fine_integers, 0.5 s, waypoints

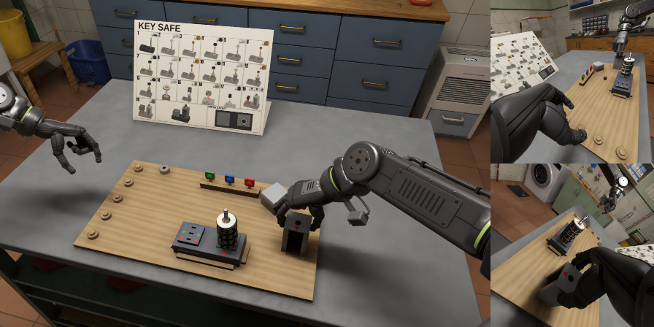R 499 -176 91, 0 0 -100, 4 100 0, 45, tips 13 12 104, 20 69 105, 5 69 105, -8 33 53, -17 33 48. L 509 296 141, -33 -42 -85, -79 61 0, 28, tips 12 -12 104, 12 -68 106, 5 -36 62, -8 -34 56, -18 -33 50. Base. Camera 82 -174 638, 70 18 -69, 24 -97 -1
49910,-17582,9098,572,31376,19,4491,1298,1178,10434,2000,6932,10524,522,6925,10509,-800,3347,5274,-1741,3263,4774,50918,29603,14088,11501,-23520,3331,2757,1207,-1180,10422,1221,-6768,10564,539,-3625,6189,-796,-3361,5556,-1786,-3291,4990,0,0,0

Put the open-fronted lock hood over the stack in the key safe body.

49137,-14998,14195,426,31399,8,2991,1396,3450,10010,1900,5639,10323,539,5646,10209,-797,3345,5025,-1715,3269,4484,50912,29619,14086,11500,-23518,3334,2763,1213,-1183,10423,1223,-6778,10565,540,-3625,6198,-797,-3363,5569,-1751,-3295,4909,-17,12,1
